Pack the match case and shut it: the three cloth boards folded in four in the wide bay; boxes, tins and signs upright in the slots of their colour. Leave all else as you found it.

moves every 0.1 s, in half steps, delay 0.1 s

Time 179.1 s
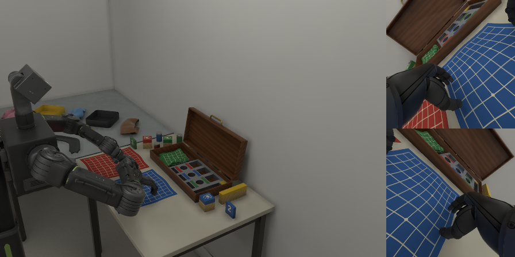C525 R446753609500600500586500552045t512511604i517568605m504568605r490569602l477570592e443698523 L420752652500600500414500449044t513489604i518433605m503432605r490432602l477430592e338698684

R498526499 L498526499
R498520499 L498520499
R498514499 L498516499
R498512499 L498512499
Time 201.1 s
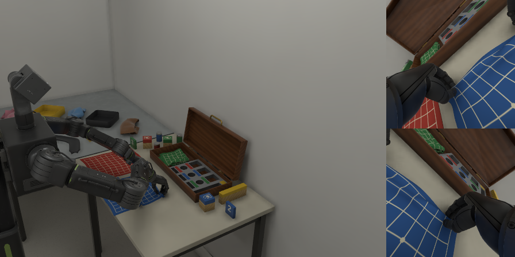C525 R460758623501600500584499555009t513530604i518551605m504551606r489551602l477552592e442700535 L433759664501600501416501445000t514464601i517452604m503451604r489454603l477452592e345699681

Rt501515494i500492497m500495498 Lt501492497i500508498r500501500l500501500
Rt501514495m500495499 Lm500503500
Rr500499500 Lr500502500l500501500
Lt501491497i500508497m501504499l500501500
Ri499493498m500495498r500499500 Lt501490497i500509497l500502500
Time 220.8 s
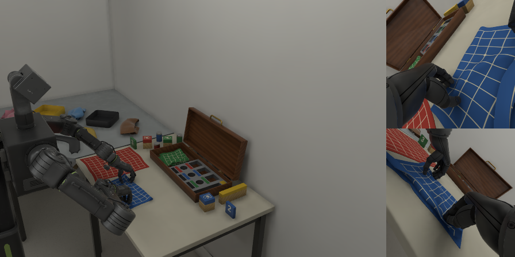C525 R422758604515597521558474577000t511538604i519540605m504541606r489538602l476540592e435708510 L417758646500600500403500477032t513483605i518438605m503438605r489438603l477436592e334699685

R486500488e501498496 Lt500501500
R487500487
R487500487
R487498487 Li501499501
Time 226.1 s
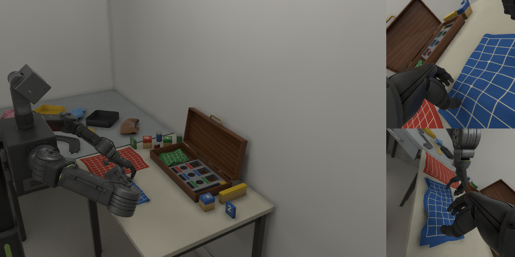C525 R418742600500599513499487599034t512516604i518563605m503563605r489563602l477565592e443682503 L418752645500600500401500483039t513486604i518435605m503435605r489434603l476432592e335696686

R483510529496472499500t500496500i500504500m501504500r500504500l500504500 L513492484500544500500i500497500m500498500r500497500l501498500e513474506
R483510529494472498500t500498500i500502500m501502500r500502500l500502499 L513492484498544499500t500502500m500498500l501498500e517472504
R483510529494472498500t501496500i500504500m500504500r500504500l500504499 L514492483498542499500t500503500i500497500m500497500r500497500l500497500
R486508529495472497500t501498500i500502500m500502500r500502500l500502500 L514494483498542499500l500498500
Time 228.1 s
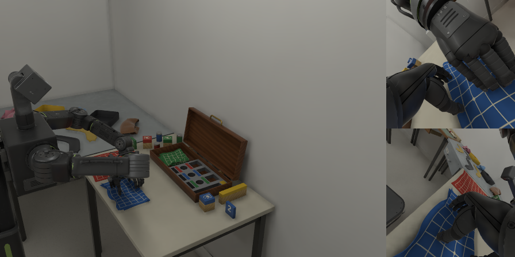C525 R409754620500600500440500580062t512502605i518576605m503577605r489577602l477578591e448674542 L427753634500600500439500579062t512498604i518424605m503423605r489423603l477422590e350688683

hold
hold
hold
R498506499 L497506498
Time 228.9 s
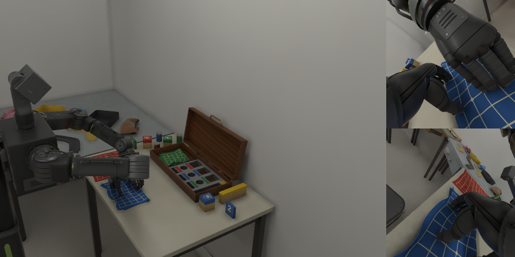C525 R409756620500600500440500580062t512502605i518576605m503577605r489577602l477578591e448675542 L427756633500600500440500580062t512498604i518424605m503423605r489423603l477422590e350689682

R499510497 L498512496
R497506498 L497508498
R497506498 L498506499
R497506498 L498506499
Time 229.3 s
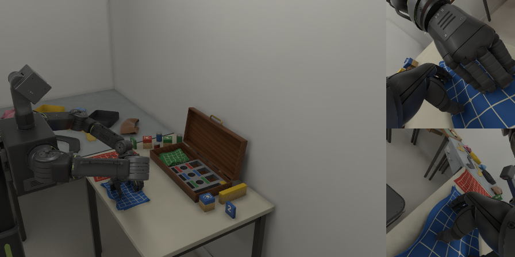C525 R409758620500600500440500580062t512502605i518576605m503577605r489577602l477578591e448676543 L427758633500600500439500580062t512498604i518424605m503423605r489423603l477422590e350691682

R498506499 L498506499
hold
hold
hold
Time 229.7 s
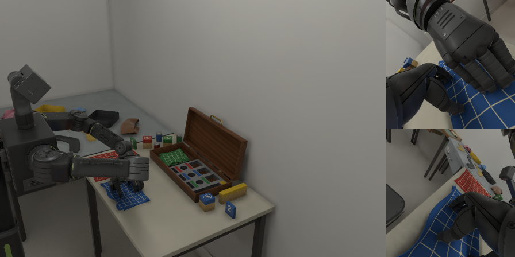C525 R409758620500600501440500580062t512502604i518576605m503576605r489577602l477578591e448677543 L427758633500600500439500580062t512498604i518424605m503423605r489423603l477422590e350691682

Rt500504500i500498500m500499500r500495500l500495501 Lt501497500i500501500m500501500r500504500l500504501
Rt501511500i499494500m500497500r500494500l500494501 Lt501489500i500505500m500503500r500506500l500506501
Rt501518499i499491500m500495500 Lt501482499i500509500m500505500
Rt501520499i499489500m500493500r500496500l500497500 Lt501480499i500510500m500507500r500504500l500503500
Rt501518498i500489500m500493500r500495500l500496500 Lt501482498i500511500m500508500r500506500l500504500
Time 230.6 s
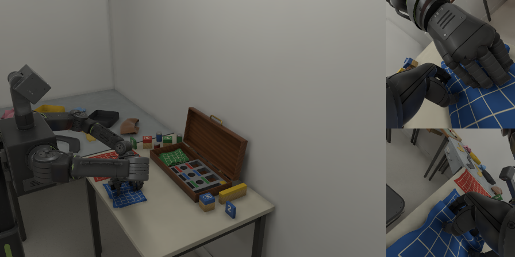C525 R409758620500600501440499580029t513524603i517564605m503566605r489564602l477566592e448677543 L427758633500600500439501580028t514476603i518436606m503435605r489435603l477434592e350691682

Rt499486501i500505500m500504501r500506500l501504500 Lt499514501i500494500m500496500r500494499l500496500
Rt499487501i500506500m500504501l500504500 Lt500513501i500494501m500496501l500496500
Rt500490500i501505500 Lt500510501m500496501
Rt500492500i501504500m500503500l500502500 Lt500508500
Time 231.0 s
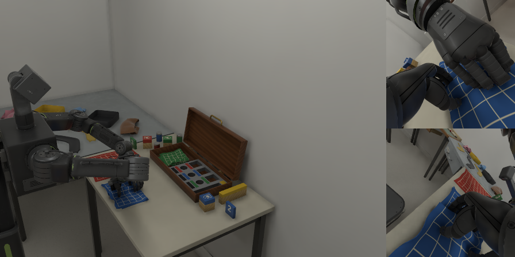C525 R409758620500600501440499580045t512511604i517568605m503569605r489570602l477570592e448677543 L427758633500600500439500580046t512490605i518431605m503431605r489430602l477429592e350691682

hold
Rt501504500i500499500m500499500r500495500l500495500 Lt500500499m501500500r500504500l500504500
Rt501514499i500494500m500497500r500494500l500494500 Lt501490500i500504500m500502500r500505500l500505500
Rt501521498i499490500m500495500 Lt501482498i500507499m500504499
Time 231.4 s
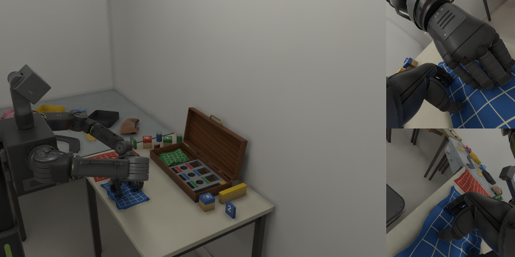C525 R409758620500600500440500580051t512506604i518570605m503570605r489569602l477571592e448677543 L427758633500600500439500580052t512495604i518430606m503430605r489431602l477429592e350691682

Rt501520497i499490499m500495499 Lt501480498i500510499m500506499r500503500l500503500
Rt501516497i500490499m500494499r500496500l500496500 Lt501483497i500510499m500507499r500504500l500504500
Rt501507499m500494500r500494500l500494500 Lt501489498i500509499m500507500r500506500l500506500
Rt500504499i500494499m500494500r500494500l500494500 Lt500492498i500508499m500507500r500507500l500507500
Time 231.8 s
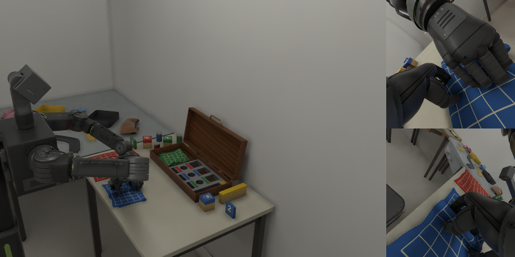C525 R409758620500600501440499580020t514529602i517560604m503563604r489563602l477564592e447677543 L427758633500600500439500580023t514473602i518440605m503437604r489437602l477436592e350691682

Rt500499501i500496500r500494500l500494500 Lt500497500m500506500r500507500l500507500
Rm500497500r500495500l500495500 Lt500497500i500505500m500505500r500506500l500505500
Rt500497502i500499501 Lt500501501i500502500r500505500l500505500
Rt500502500i500497500m500498500r500497500l500498500 Lt500497500i500504500m500503500r500504500
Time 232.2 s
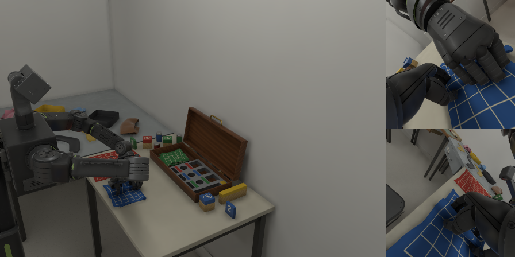C525 R409759620500600501440499580015t513530602i517556604m503558604r489556602l477558592e447677543 L427759633500600500439500580012t514469602i518446604m503444604r489444602l477443592e350691682

Rt500507498i500495499m500497500l500498500 Lt499500500i500502500r500504500l500504500
Rt501510497i500493499m500496500r500498500l500498500 Lt500494498i500505499m500504500
Rt501509497i500494499m500496500r500498500l500498500 Lr500503500l500503500
Rt501507498i500494499m500496500r500498500l500498500 Lt501492498i500505499m500504500
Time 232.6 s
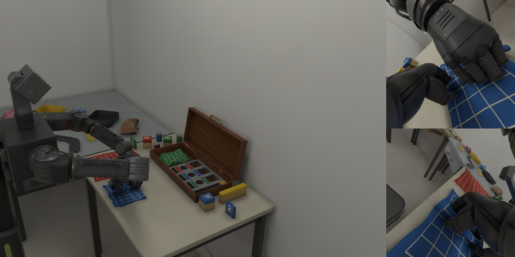C525 R409759620500600500440499580008t513533602i517553604m503555604r489553602l476555592e447677543 L427759633500600500439500580008t513468602i518449604m503447604r489449602l477447592e350691682

Rt501507497i500494498m500496499r500497500l500497500 Lt501493498i499505499r500502500l500502500
Rt501508497 Lt501492498m500503500r500502500l500502500
Ri500494498r500498500 Lt501492497i500506498m500504499r500503500l500502500
Lt501491497i500507498l500502500
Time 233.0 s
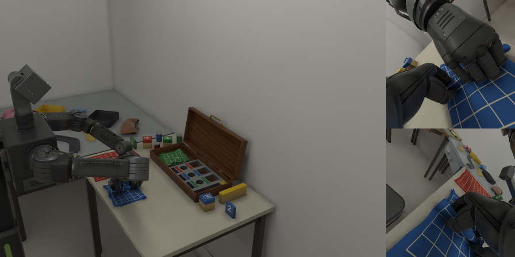C525 R409759620500600500440500580004t513535601i518551604m503552604r489550603l476552592e448677543 L427759633500600500440500580003t514465602i517451604m503450604r489451602l477450592e350691682

Rl500499500 Lr500502500l500502500
Lm500503499r500502500
Rm500497500r500499500 Lt501490496
Ri499493499 Li500508498m500504499l500501500
Rt501508497
Rt501509497l501499500 Lt501489496r500502500
Rt501510497i500492498m500497499r500498500l501498500 Li499508497l500501500
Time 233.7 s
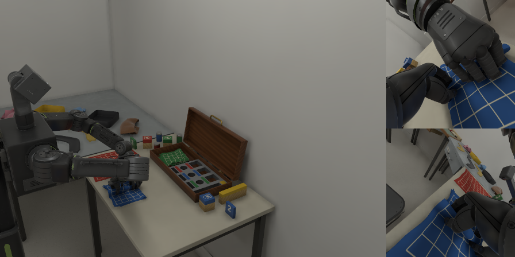C525 R409758620500600500440500580004t513534602i517551605m503551604r489549603l476550592e448677543 L427758633500600500439500580002t514466602i518451605m503452604r489454602l476453592e350691682

Lt501488496m501504499
Rm500496499 Lr501502500l500501500
Rt501511496l500499500
Ri499491497r500499499 Lt501488495i500509497m500504498l501501500
Rr500498499
Rl500499500
hold
Lt501487495
hold
R499502497 L498500499r500502499
R499496497m501496498 L498494499l500501500
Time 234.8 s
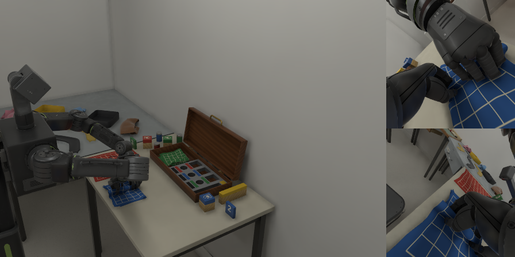C525 R409758620500600500440500580003t513535602i517551605m503550605r489546602l477547592e448677543 L427758633500600500439500580001t514466603i518451605m503453605r490455603l477455592e350691682

R499488497 L499486497i499510497
R499482497 L501480498
R497478498t501511496 L500476500m500505499
R497476498 L498474499
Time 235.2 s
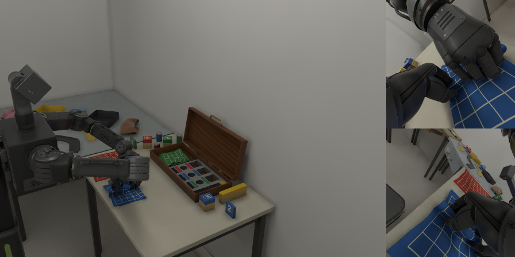C525 R409757620500600500440500580002t513535602i517550605m504549604r489546602l477547592e448676542 L427756633500600500440500580001t514466603i518452605m503453604r490456602l477456592e350690682

R496476499 L498474499t501486494i499510496
R498476499i500491497m500496499 L498474499r500502500l500501500
R498474499e501484498 L500474500m501505498
R498468499l500499500e501480498 L500468500
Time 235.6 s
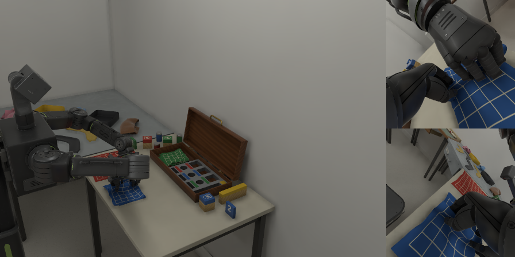C525 R409753620500600500440500580002t513536603i517550605m504550604r489546602l477547592e448674542 L427753633500600500440500580001t514466603i518452605m503454605r490457602l477456592e350688683

R500460500r500499500e501474498 L503460499500502500500
R502456501500502500500t501512495m500495498 L503456499
R502454501 L504454501500504500500
R502454501500504500500 L503454499
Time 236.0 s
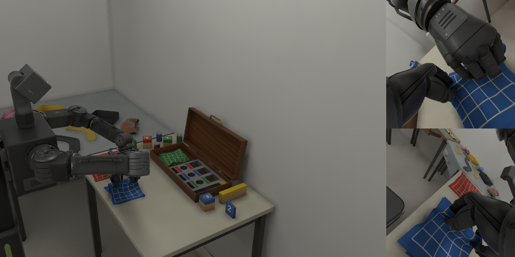C525 R409746620500600500440500580002t513535603i518550605m504549605r489545602l477546592e448669540 L427746633500600500440500580001t514466603i518452605m504454605r490458603l477457592e350685684

R502454501 L504454501500504500500
R502454501500504500500 L504452501
R502454501 L504452501e509474501
R502452501 L504452501500502500500
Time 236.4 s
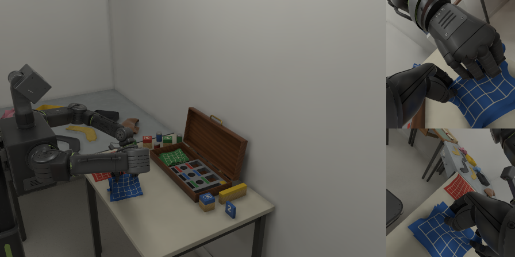C525 R410740620500600500442500581002t513535603i518550605m504549605r489545602l477546592e449666539 L428739633500600500442500581001t514466603i518452605m504454605r490458603l477457592e350682684

R503450502500502500500 L504450501500502500500
R506448502 L506448502500504500500
R505448503500504500500e498470492 L506448502
R505448503 L506448502
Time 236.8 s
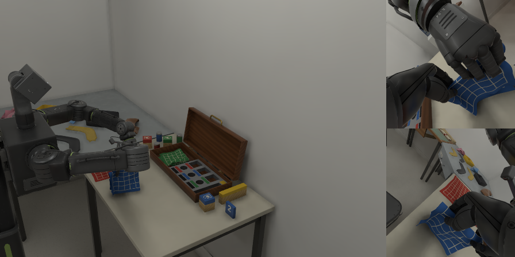C525 R411732621500600500443500582002t513535603i518550605m504549605r489545602l477546592e449662537 L429732634500600500443500582000t514466603i518452605m504454605r490458603l477457592e351678685

R505448503 L506448502500502500500
R505448503500502500500 L506448502500502500500
R505448503500502500500 L508446503
R505448503 L506446502500502500500
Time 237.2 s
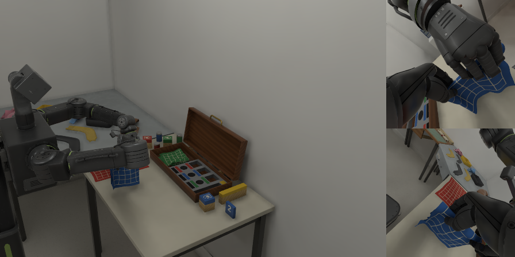C525 R412723622500600500444500583002t513535603i518550605m504549605r489545602l477546592e448657536 L430723634500600500444500583000t514466603i518452605m504454605r490458603l477457592e352674685

R503452502500502500500 L506452502500504500500
R502468501 L503466499e507480497
hold
hold
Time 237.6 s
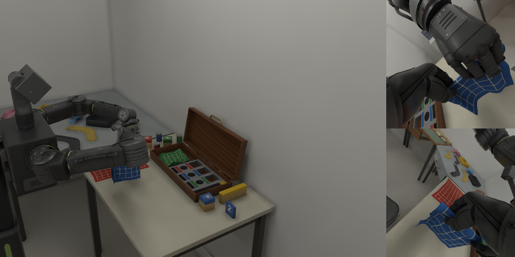C525 R413716622500600500445500583002t513535603i518550605m504549605r489545602l477546592e448654535 L432715634500600500445500584000t514466603i518452605m504454605r490458603l477457592e353671684

hold
hold
hold
hold
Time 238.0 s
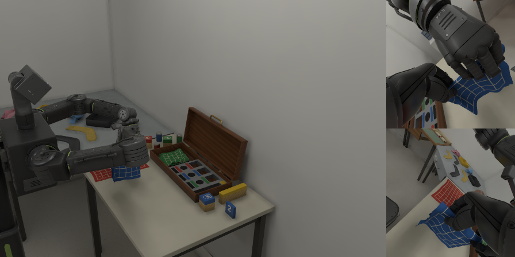C525 R413715622500600500445500583002t513535603i518550605m504549605r489545602l477546592e448654535 L432715634500600500445500584000t514466603i518452605m504454605r490458603l477457592e353670684

hold
hold
hold
hold
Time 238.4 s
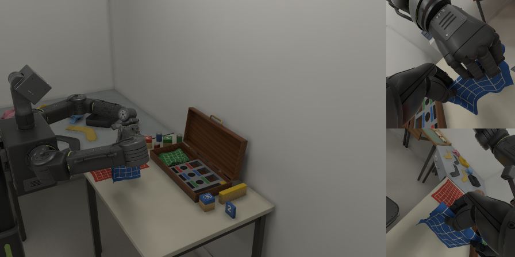C525 R413715622500600500445500583002t513535603i518550605m504549605r489545602l477546592e448654535 L432715634500600500445500584000t514466603i518452605m504454605r490458603l477457592e353670684

B501500500
B506501500
B515503500
B524506500
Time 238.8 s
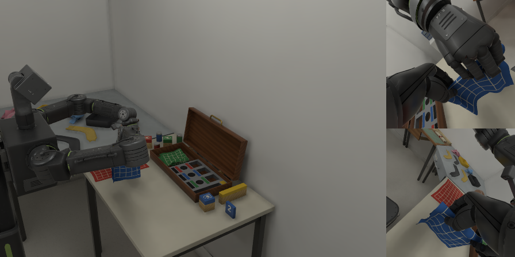C525 R414715622500600500445500583002t513535603i518550605m504549605r489545602l477546592e448654535 L432714635500600500445500584000t514466603i518452605m504454605r490458603l477457592e354670685

B532508499
B539509499
R497498501 B545510500
L498498499 B549510500
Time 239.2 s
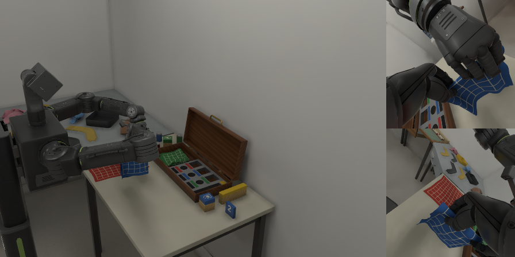C525 R425715634500600500445500584002t513535603i518550605m504549605r489545602l477546592e461655549 L444715647500600500446500584000t514466603i518452605m504454605r490458603l477457592e367670698

B552511499
B553512499
B552512499
B548510500
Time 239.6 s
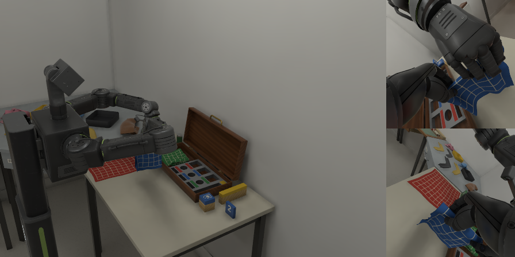C525 R439715648500600500445500584002t513535603i518550605m504549605r489545602l477546592e473654561 L458715661500600500446500584000t514466603i518452605m504454605r490458603l477457592e379670711

B544509500
B538508500
B531507499
B523505499
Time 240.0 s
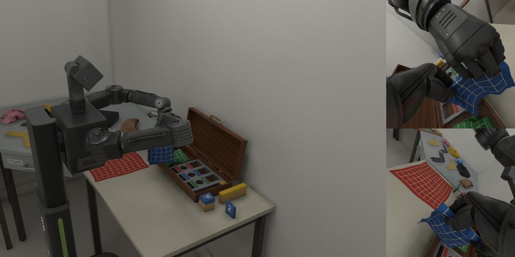C525 R453715663500600500445500584002t513535603i518550605m504549605r489545602l477546592e487654574 L472715675500600500446500584000t514466603i518452605m504454605r490458603l477457592e393670725

B514503500
hold
hold
B500500500
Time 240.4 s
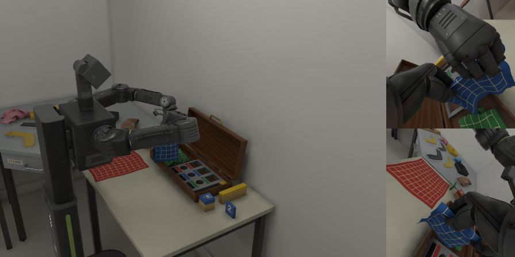C525 R458715667500600500445500584002t513535603i518550605m504549605r489545602l477546592e492654579 L477715680500600500446500584000t514466603i518452605m504454605r490458603l477457592e398670730

hold
hold
hold
hold
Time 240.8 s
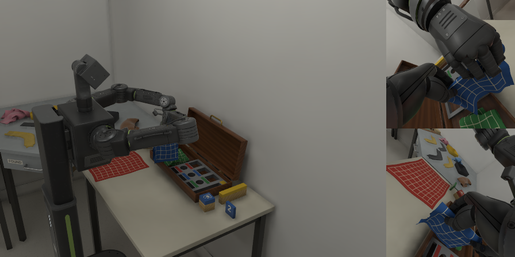C525 R458715667500600500445500584002t513535603i518550605m504549605r489545602l477546592e492654579 L477715679500600500446500584000t514466603i518452605m504454605r490458603l477457592e398670729

hold
hold
hold
hold
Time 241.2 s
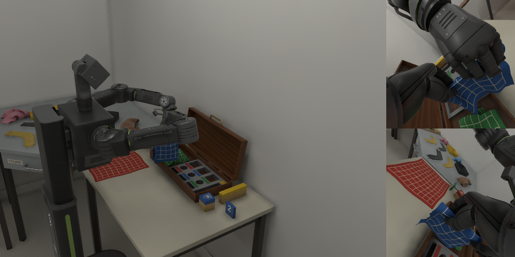C525 R458715667500600500445500584002t513535603i518550605m504549605r489545602l477546592e492654579 L477715679500600500446500584000t514466603i518452605m504454605r490458603l477457592e398670730

hold
R518502495 L518502495
R537506491 L537506491
R554510487 L551512488
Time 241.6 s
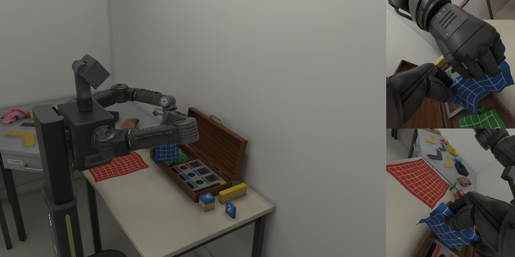C525 R458715667500600500445500584002t513535603i518550605m504549605r489545602l477546592e492655579 L477715679500600500446500584000t514466603i518452605m504454605r490458603l477457592e399670729

R559512486 L558512488
R559512486 L559512486
R558512488 L558512488
R555510488 L556512487501498498500
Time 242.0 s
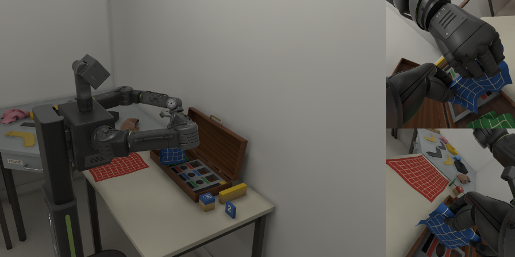C525 R469717665500600500445500584002t513535603i518550605m504549605r489545602l477546592e493660574 L488717677499600500446500584000t514466603i518452605m504454605r490458603l477457592e409672722

R558510488 L556512487
R558512488 L558512488
R558512488e501516491 L558512488
R558512488e501512496 L558512488
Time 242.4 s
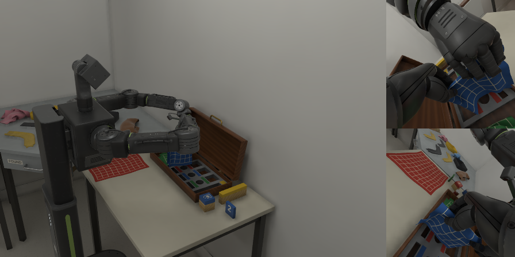C525 R478719664500600500445500584002t513535603i518550605m504549605r489545602l477546592e493662572 L497719676499600500445500584000t514466603i518452605m504454605r490458603l477457592e415674716

R554510490 L554512490
R534514499 L532514499
R511518509 L509518508
R491520518 L491520518
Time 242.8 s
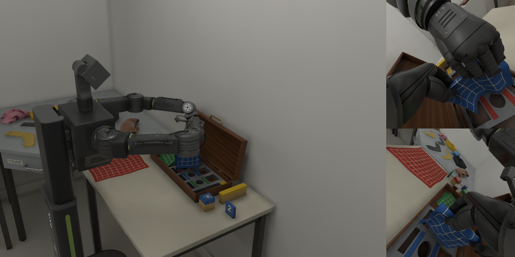C525 R487721662500600500445500584002t513535603i518550605m504549605r489545602l477546592e493664572 L506722674499600500445500584001t514466603i518452605m504454605r490458603l477457592e422675707

R483520522 L485522523
R482522524 L482522524
R483522522 L483522522e490508512
R483522522 L483522522
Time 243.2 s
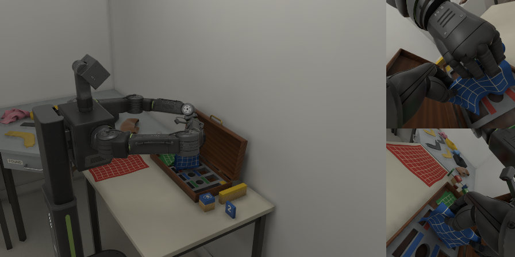C525 R486725665500600500445500584002t513535603i518550605m504549605r489545602l477546592e493666575 L505725677500600500445500584001t514466603i518452605m504454605r490458603l477457592e421678708

R481522521 L483520522
R481520521 L480520523
R482518524 L480518523
R481518526 L479518525
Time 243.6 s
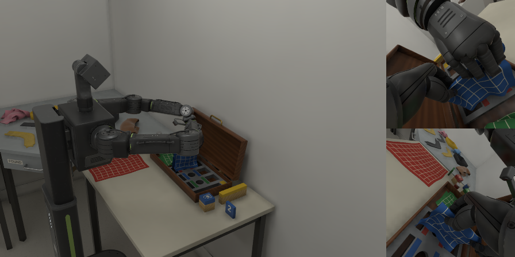C525 R483729669500600500445500584002t513535603i518550605m504549605r489545602l477546592e493668579 L502729681500600500445500584001t514466603i518452605m504454605r490458603l477457592e418679711

R481518526 L481516526
R479516525 L481516526
R482516524e496504531 L481516526
R480516523 L479516525
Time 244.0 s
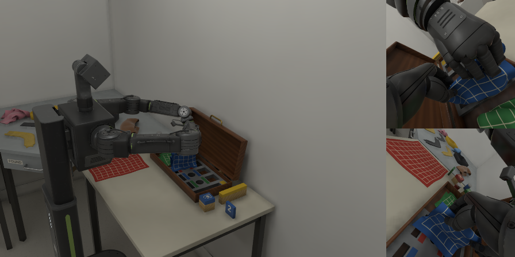C525 R481732673500600500445500584002t513535603i518550605m504549605r489545602l477546592e493669583 L499732685500600500445500584001t514466603i518452605m504454605r490458603l477457592e415681714

R480516523 L480516523
R479516525 L482516524
R482518524 L482516524
R482518524 L481516526
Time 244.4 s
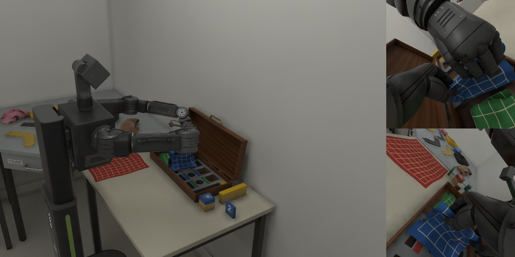C525 R478735677500600500445500584002t513535603i518550605m504549605r489545602l477546592e492670588 L497735689500600500445500584001t514466603i518452605m504454605r490458603l477457592e413682717

R482516524499500497500 L481516526
R481516526 L479516525498500499500
R481516526497500498500 L479516525497500498500
R479516525497500498500 L481516526
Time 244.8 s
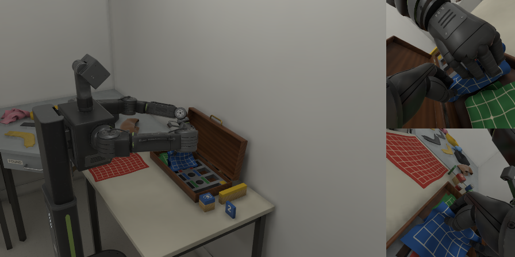C525 R475738682501600499445501584002t513535603i518550605m504549605r489545602l477546592e491672593 L494738694500600500445500584001t514466603i518452605m504454605r490458603l477457592e410684719

R482516524497500498500 L482516524497500498500
R480516523 L482516524497500498500e485508509
R480516523497500498500 L480516523
R482514524e487500539 L482516524497500498500
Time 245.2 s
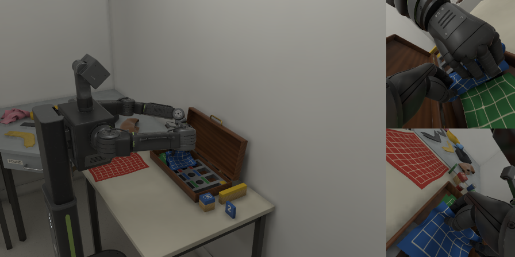C525 R472741686501600497445503584002t513535603i518550605m504549605r489545602l477546592e490673598 L491741698502600498445503584001t514466603i518452605m504454605r490458603l477457592e407686721

R482514524498500496500e486500536 L482516524
R483514522498500496500 L482514524497500498500
R481514521 L481514521
R483512522497500498500 L481512521497500498500
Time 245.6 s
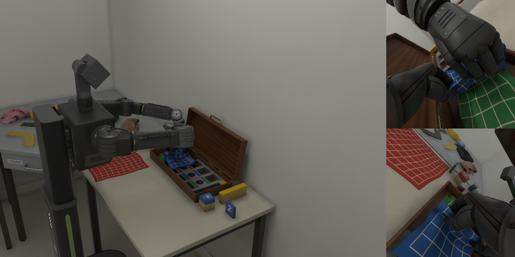C525 R470744690503600496445505583002t513535603i518550605m504549605r489545602l477546592e488673604 L488744702503600496445505584001t514466603i518452605m504454605r490458603l477457592e404688723

R483510522 L483510522
R483510522497500498500 L483510522497500498500
R482510520 L483512522
R482512520498500496500 L484512521497500498500
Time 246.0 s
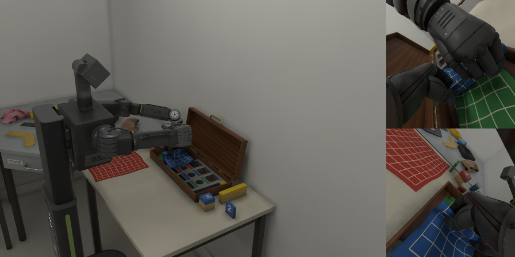C525 R467746694504600494445507583002t513535603i518550605m504549605r489545602l477546592e485675609 L486746706504600494445507584001t514466603i518452605m504454605r490458603l477457592e401689724

R482512520 L484510521
R484512521498500496500 L482510520498500496500
R484510521 L481512521
R484508521497500498500 L484510521497500498500
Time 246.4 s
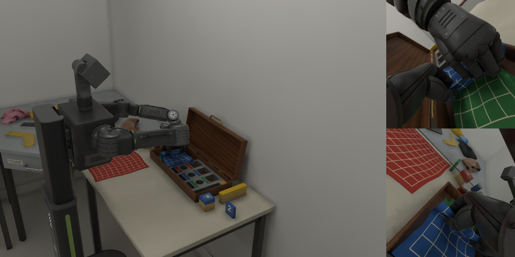C525 R464748698506600492445510583002t513535603i518550605m504549605r489545602l477546592e482676615 L483748710505600492446509583001t514466603i518452605m504454605r490458603l477457592e398691725

R484508521 L484508521
R485508519 L485506519498500499500
R484508518498500499500 L484508518498500499500
R484506518 L485506519
